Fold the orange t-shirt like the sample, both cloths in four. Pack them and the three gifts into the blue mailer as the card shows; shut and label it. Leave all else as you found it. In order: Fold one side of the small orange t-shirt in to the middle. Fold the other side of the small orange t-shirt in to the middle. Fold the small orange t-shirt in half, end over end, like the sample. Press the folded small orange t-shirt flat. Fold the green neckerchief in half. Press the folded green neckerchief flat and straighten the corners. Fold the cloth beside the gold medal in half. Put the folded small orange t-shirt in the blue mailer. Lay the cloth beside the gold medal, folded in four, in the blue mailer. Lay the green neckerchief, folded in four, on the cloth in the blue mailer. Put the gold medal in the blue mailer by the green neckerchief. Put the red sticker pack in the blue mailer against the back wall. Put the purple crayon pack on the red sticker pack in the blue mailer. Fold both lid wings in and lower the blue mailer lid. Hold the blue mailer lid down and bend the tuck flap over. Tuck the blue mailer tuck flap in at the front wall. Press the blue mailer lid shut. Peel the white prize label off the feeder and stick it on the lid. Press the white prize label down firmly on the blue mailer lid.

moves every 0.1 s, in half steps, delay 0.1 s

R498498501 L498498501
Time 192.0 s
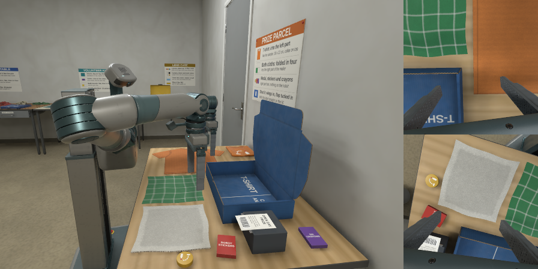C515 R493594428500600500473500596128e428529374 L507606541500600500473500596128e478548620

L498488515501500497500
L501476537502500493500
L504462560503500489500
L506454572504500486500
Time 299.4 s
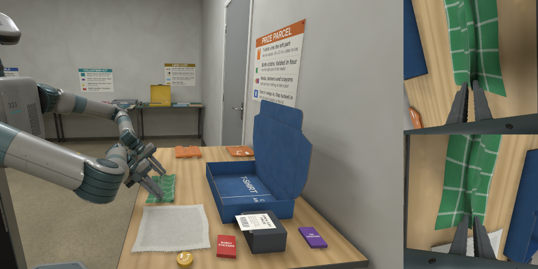C515 R455634469563577510576436511022e432571381 L447634526563577510424564488022e363563592

R496492499500500500512 L495492497500500500506
R477486495 L477486495
R458478492500500500503e507482508 L458478492
R446472489499500504500e509474510 L446472489499500504500
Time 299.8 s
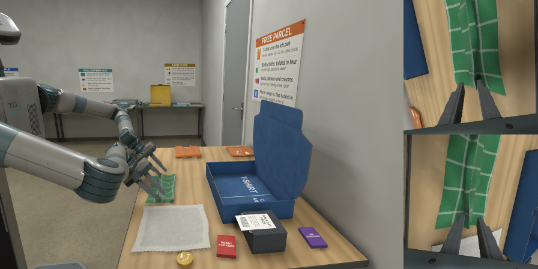C515 R451632468563577510576436511030e432570381 L443632526563577510424564488028e362563593

R447470491497500511500e516458512 L447470491499500511500
R451470492496500520500e519446509 L453470492498500520500
R458470492496500528500e517448501 L458470492496500528503
R462470493495500531500e513458496 L462470493496500533500
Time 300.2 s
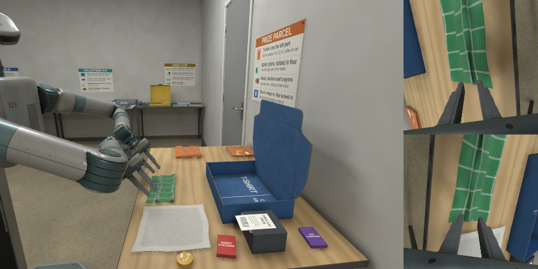C515 R443628467556583508582444512030e435562382 L436628525556582508418557488030e362559594

R469472493495500531500e508470493 L469472493495500531500
R475476493494500529500 L475474495496500528500
R482478495496500526500 L482476495497500524500
R489484497 L488484495497500518500
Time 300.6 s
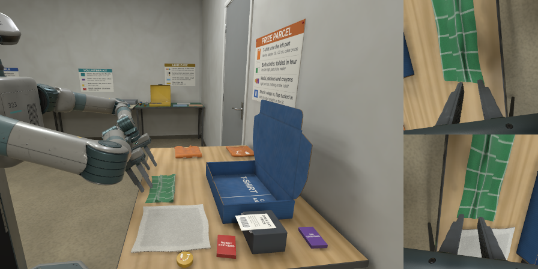C515 R439623466541591506590459514030e436558381 L431623524541591506410542486031e364553594

hold
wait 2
R499498498
hold
R519500500500500506494 L519498500499500504494
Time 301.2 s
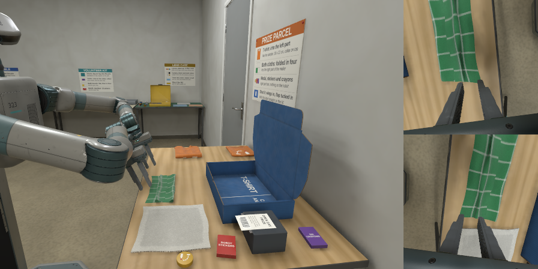C515 R438623466537593505592462514030e437557381 L431623524537593505408537486031e365552594

R551502503498500515500 L554500500498500515500
R582504508497500524489 L586504500497500524493
R597508509496500533500 L602508499496500533500
R595512510497500537493 L601512500494500535493e590486438
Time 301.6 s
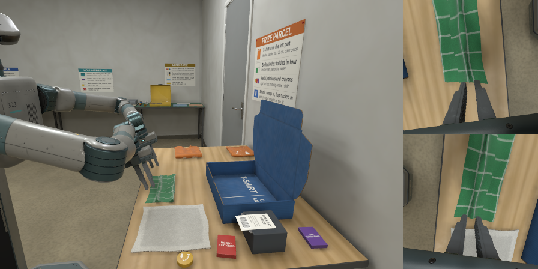C515 R450624467526597503595474515018e437555381 L443624524526597504405526486018e374550589

R583514510495500539500 L588514500495500537500
R561518508495500537496 L565518501495500537496
R539522505495500537500 L541522498495500537500
R517534501496500528500 L520532498495500531500
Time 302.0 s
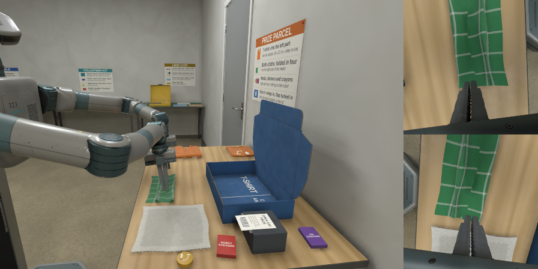C515 R462627469502600500599498515004e437554387 L455627525503600500401503485003e388549578

R506548498499500517500 L508546498
R499552498 L499552498
R497542499 L497542499
R497530499 L497530499
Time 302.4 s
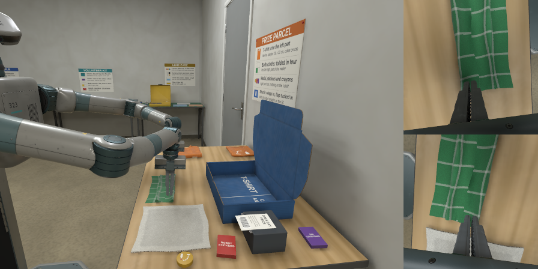C515 R463634469494600499599506515004e436559391 L457634525494600499401494485003e391553574

R499522498 L499522498
R499518498 L499516498
hold
hold
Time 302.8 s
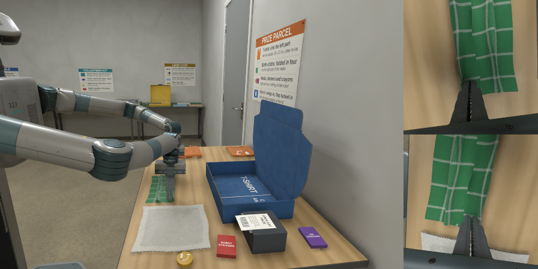C515 R463638469495600499599505515004e435561391 L457638525495600499401495485003e391555573

hold
R492500496501500497506 L493500498501500497507
R486500496501500496517 L488500495501500496518
R482500495501500496500 L482500495501500496500
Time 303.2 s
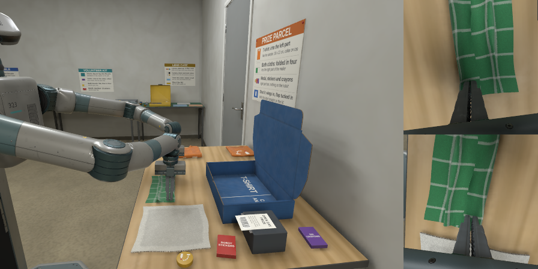C515 R462639469496600499599504515020e435561390 L456639525496600499401496485020e390555574

R482500495501500496511 L482500495501500496511
R482500495 L480500498
R482500495501500497512 L482500497501500497512
R482500495 L480500496
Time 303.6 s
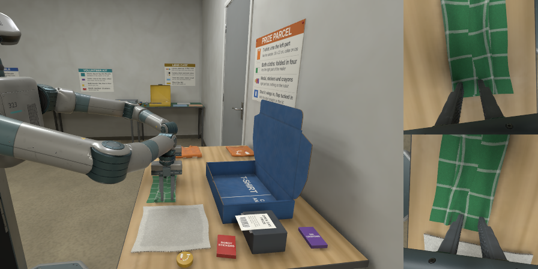C515 R460639469498600500599502515043e435561388 L453639524498600500401498485043e388555576

R482500495500500500511 L482500495500500500511
R482500495500500500500 L480500496500500500500
R482500495500500500511 L482500497500500500512
R482500495 L480500498
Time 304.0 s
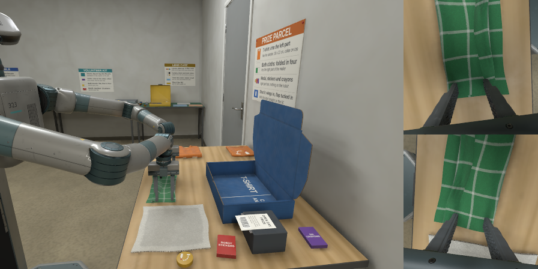C515 R457639468499600500599501515065e435561387 L451639524499600500401499485066e387555577

R482500497500500500512 L482500497500500500511
R482500497 L482500495
R482500495500500500512 L482500495500500500512
R482500495 L482500495
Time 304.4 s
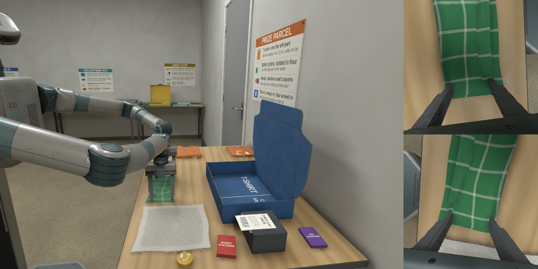C515 R454639468499600500599501515088e435562386 L448639523499600500401499485089e385555579

R482500495500500500511 L482500497500500500511
R482500495 L480498496
R482500495500500500512 L480498498500500500511
R482500495 L480498496
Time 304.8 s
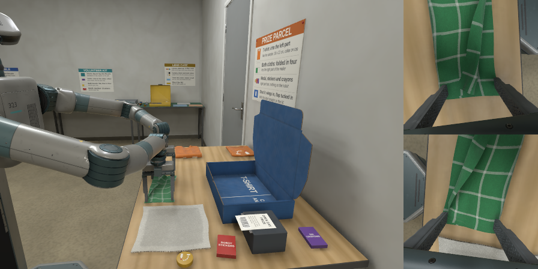C515 R451639468500600500599500515111e435562385 L445639523500600500401500485112e384555580

R482500495500500500505 L484498497501500502506
L488498495
hold
R497498497
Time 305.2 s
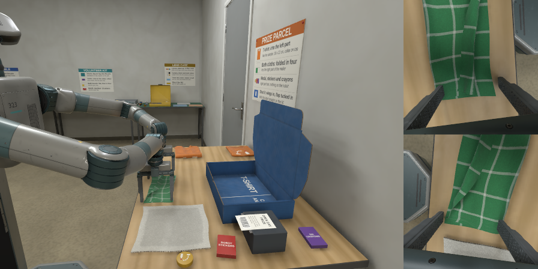C515 R449639467500600500599500515118e435562384 L443639523500600500401500485118e383555581

hold
hold
R497484499 L497486499
R499470498500500500490 L497472499500500500478
R502460499500500500490 L502462499
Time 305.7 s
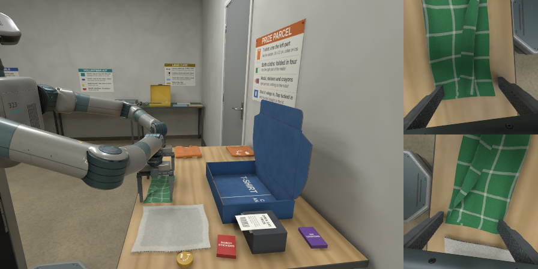C515 R449638467500600500599500515118e435561384 L442638522499600500401499485118e383555581

R506460500500500500460 L506460498500500500460
R517464501500500500460 L517464501500500500463
R532470503502500499460 L528468504500500500460
R544476505502500499462 L539474505499500498471
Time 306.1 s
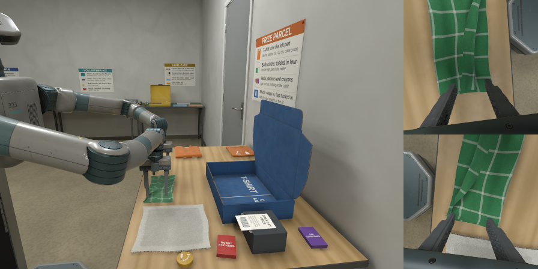C515 R452631468500600500599500515040e436558384 L445631523499600500401499485034e384552581

R547482504 L543480503
R535490504 L530488503
L515494502
hold
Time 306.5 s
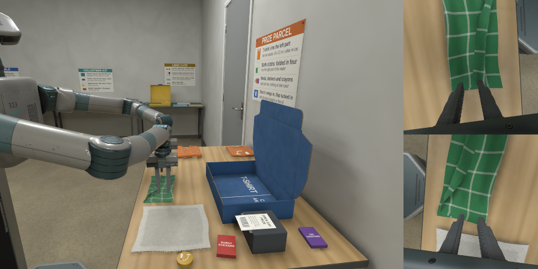C515 R458629469500600500599500515030e437556386 L451629524500600500401500485030e386551579

hold
hold
hold
R503498495505500503496 L496494474497500497496
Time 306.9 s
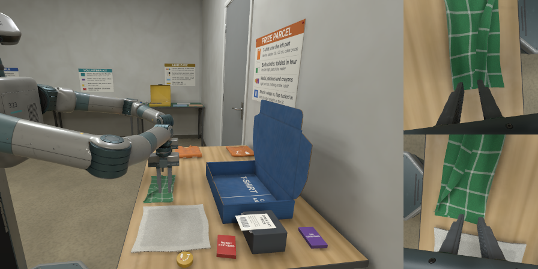C515 R458629469500600500599500515030e437556386 L451629524500600500401500485030e386551579

R506498492513500507491 L491492450494498495491
R510500491519500509500 L487490426489498493500
R510502491524498511494 L486490416489498491494
R508504493524498511500 L487490412486500490500e509510489
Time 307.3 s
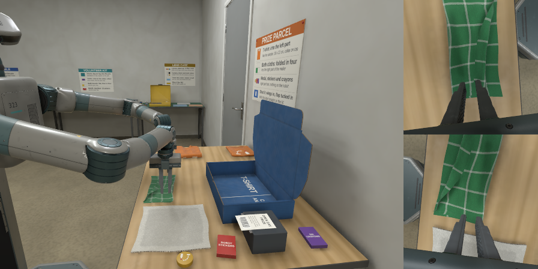C515 R460629468494599511599504516015e436558380 L449628512505600494401504484015e387552578

R509504495527498513495 L487492410484500488494e510510486
R506506498527498513500 L488492407484500488500
R506508498529498512497 L488494407484498488492
R504508501529498512500 L490494407484498488500
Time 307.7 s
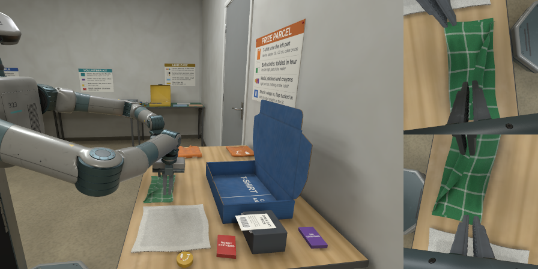C515 R461631467487596526598508518003e434563373 L447627497512598485402509483000e389554575

R503512501527498513495 L492496406482498489500
R499514503523498512500 L495500409482500489500
R497520503518498509500 L496508413484500490500
R497526505 L496524420487500493500
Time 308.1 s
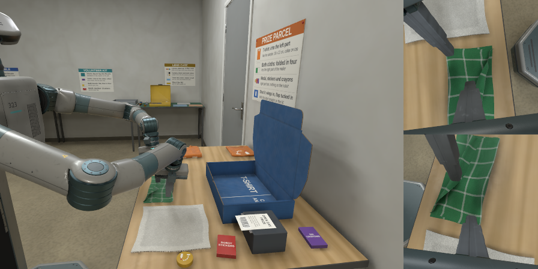C515 R462634468480590538597513520000e432569369 L447628482517596476403513482000e391559571

R497530505 L497538430489500497500
R497524503 L492548448
L488550468496500499500
L489536485
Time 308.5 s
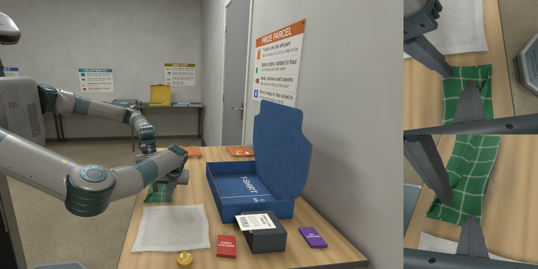C515 R462637468480590539597513521000e431571369 L446634474518594472403513481000e393566566

hold
hold
hold
hold
hold
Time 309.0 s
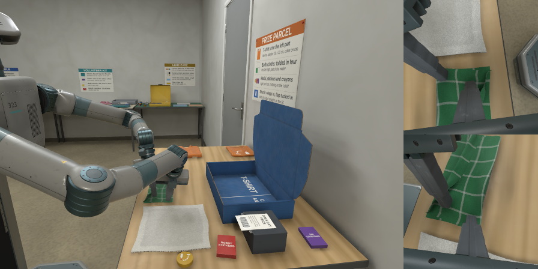C515 R462637468480590539597512521000e431571369 L445637473518594472403513481000e392567566

hold
hold
L498498501
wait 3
L490500516508500504500
L485500532514500506500
L481500546519502509500
L480500550522502510500
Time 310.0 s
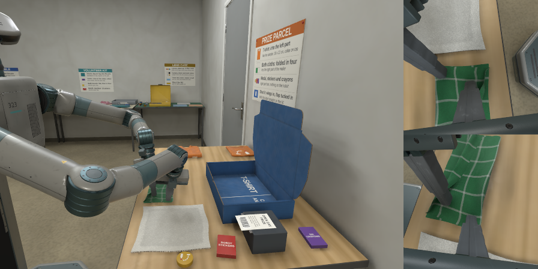C515 R462637468480590539597512521000e431571369 L444637476516596476402512482000e393566567

L485500553522502510500
L489500554522500510500
L492500555524500509500e515474495
L494500554524500509500
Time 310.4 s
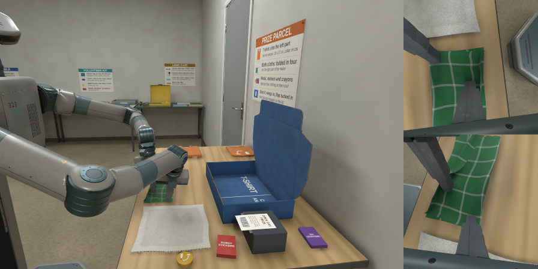C515 R461637468480590539597512521000e431571369 L442638487510599490402508484000e394562567

L493498552522500510500
L493498552519500509500
L495498552515500508500
L495498552513500508500
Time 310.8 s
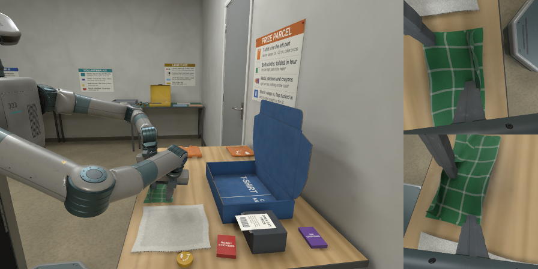C515 R462637468480590539597512521000e431572369 L441638496505600502401505485000e395558567

L497498549511500507500
L495498550511500507500
L497498549510500505500
L496498547508500506500
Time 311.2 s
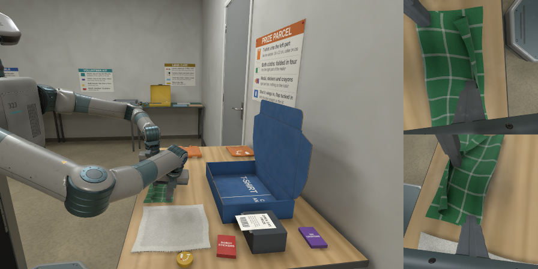C515 R461637468480590539597512521000e431572369 L440638503501600507401502485000e394557569

L498498534506500505500
hold
hold
hold
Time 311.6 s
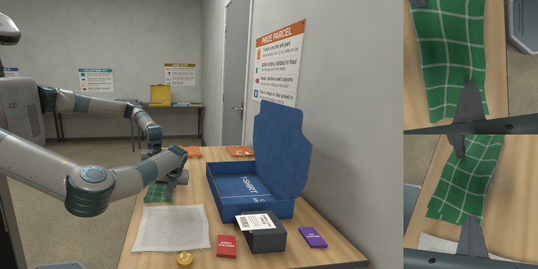C515 R461637468480590539597512521000e431572369 L440638509498599510401500485000e393556570

hold
hold
L497500497497500499500
L494500494496500499500
L493502490493500498500
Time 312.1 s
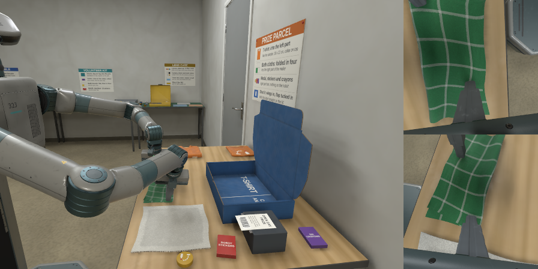C515 R461637468480590539597512521000e431572369 L440638508499600509401500485000e393556571

L491500486493500498500
L490500480493500498500
L489500478494500500500
L492500482
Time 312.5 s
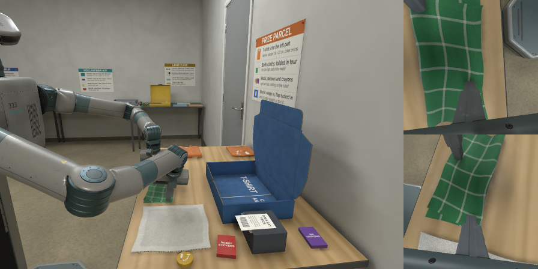C515 R461637468480590539597512521000e431572369 L439638505500600505401500485000e392557572

hold
hold
hold
hold
R498478492492502496511 L497476499496500499513
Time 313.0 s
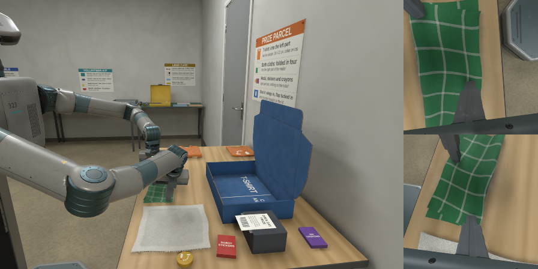C515 R461637468480590539597512521000e431572369 L438638504499600504401500485000e392557571

R498458486485502492517 L498454501491496499517
R495442483481496487500 L500440506493488498500
R489442485481486485504 L500442513496478499505
R481442487481476485500 L504448520498470501500
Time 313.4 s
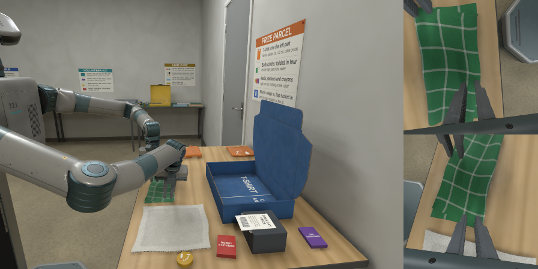C515 R461631467484593532597509520021e433565369 L438632505500600501402500481022e390554574

R475444487481472487505 L507448529500466500504
R467446489481470487500 L513452542500462500500
R459450490483468484505 L517454553500462500505
R451454492483468484500 L520460565500462500500e481470525
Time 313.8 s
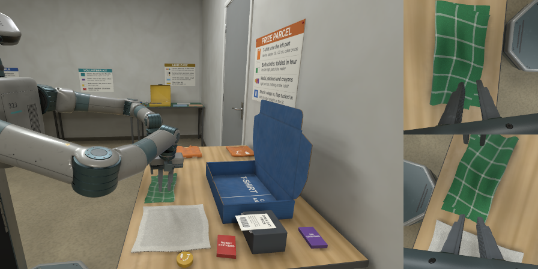C515 R456621465489598518593503537031e436556372 L441622511500600500409500459031e388550578

R448460493483468484504 L523464574502462499504e479472526
R442468497481470487500 L526472578502464499500
R441474500484472488503 L529480581500466500503
R439482506484474490500 L529486581500470500500
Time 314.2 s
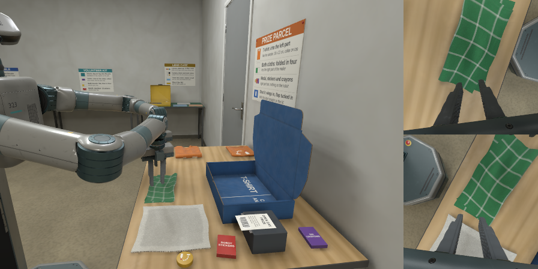C515 R448616464495600508586500552038e438550376 L445618523500600500418500443038e383546583

R445488507486476490500 L528490577500474500500
R459494504 L519492553502482499500
L509496529
hold
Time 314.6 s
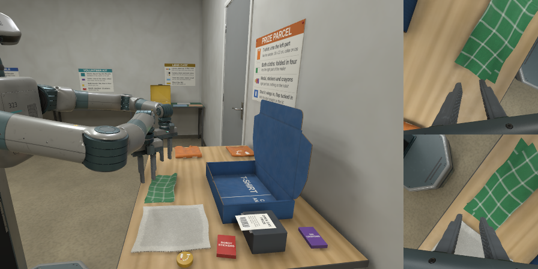C515 R440614465500600500579500562038e438548380 L449616535499600500427499432038e380545585

L499498498
R497498499500500500500
hold
hold
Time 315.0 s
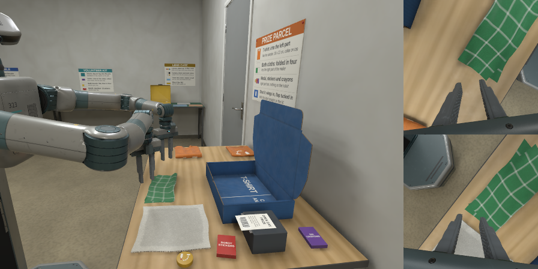C515 R440614465500600500578500562038e438548380 L449616535500600500427500431038e380545585

hold
R497498499
hold
L497498497
hold
R497498499
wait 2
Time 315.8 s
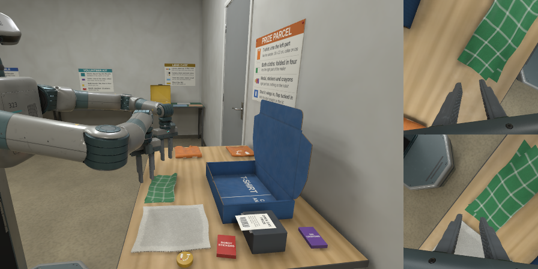C515 R439614465500600500578500562038e438548380 L449617535500600500427500431038e380545585

R503524510500500500488 L507520481500510500506
R507550521500500500475 L514542464500522500511
R509572529 L520562450500530500500
R513576529500500500487 L523566447500532500506
R512578532 L523566447499534498500
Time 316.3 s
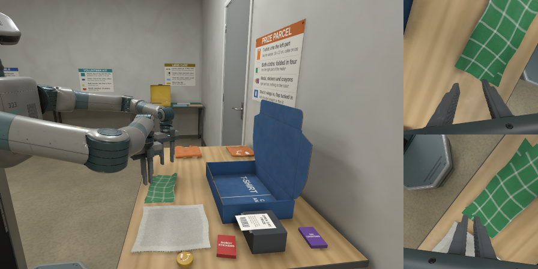C515 R441622469500600500579501562000e437553385 L452624530499600500420500440055e385550580

R511572530 L520562450499532498500
R505556522 L512550465499522498500
R503538510 L507534481
R499524503 L501522491
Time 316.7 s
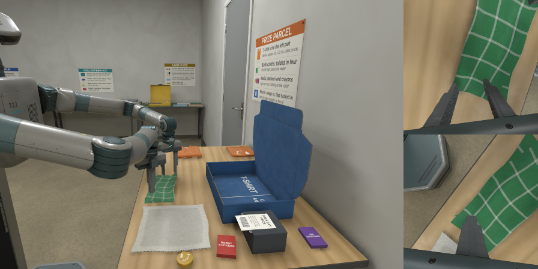C515 R443634474499600499578501562000e436559390 L455634523500600500411500454055e389554575

R499518498 L499518496
R497516499 L497518499
R499516498 L498516501
L499510498
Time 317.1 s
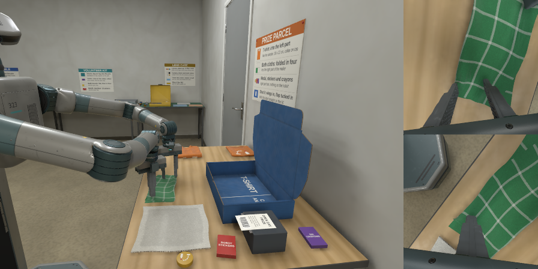C515 R443638474500600500579500562000e435561390 L455638522500600500411500455055e389556575

R497506499 L499504498
R497500499
hold
hold
